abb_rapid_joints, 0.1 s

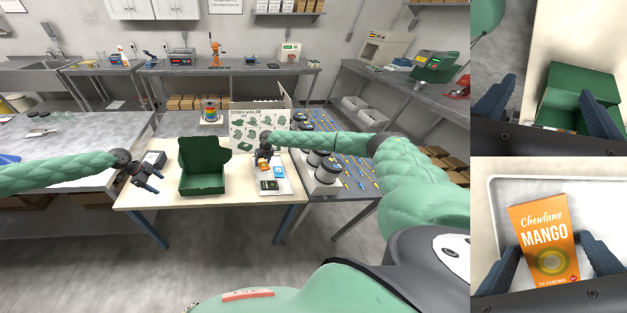R joints 66 54 -90 90 75 -70 37, 784 -394 19, 0 0 -100, 3 -100 0, 77. L joints 86 55 -111 108 105 -50 -59, 688 210 136, -9 -46 -88, 98 -20 0, 80. Torso joints 806. Base. Camera 144 -23 769, 69 -20 -69, -27 -96 0
T_ROB_R: MoveAbsJ [65.6,53.9,-90.2,90.0,74.8,-69.8,37.2], vmax, fine, tool0;
T_ROB_R: g_MoveTo 77.2;
T_ROB_L: MoveAbsJ [86.5,54.9,-111.3,108.2,105.4,-50.2,-59.1], vmax, fine, tool0;
T_ROB_L: g_MoveTo 80.2;
Set_torso [806.1];
Set_base [0.0,0.0,0.0];

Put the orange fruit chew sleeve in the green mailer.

T_ROB_R: g_MoveTo 51.8;
